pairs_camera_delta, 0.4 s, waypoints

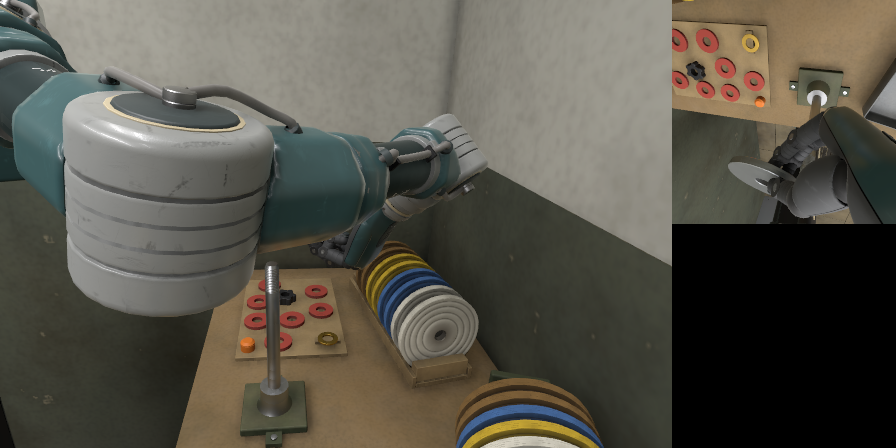R -29 11 612, -85 -6 52, 11 95 29, 2, tips 15 38 124, 24 55 126, 7 55 125, -10 42 56, -22 42 51. Base. Camera 527, 4 -93 -36

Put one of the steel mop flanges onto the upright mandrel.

position x=-15 y=+19 z=-73 rotation rx=+7.9 ry=+5.2 rz=+16.5 grip=-2 thumb thumb_x=+4 thumb_y=+25 thumb_z=-11 index index_x=-3 index_y=-13 index_z=-5 middle middle_x=-2 middle_y=-12 middle_z=-6 ring ring_x=+0 ring_y=-1 ring_z=+1 little little_x=+0 little_y=+0 little_z=+0
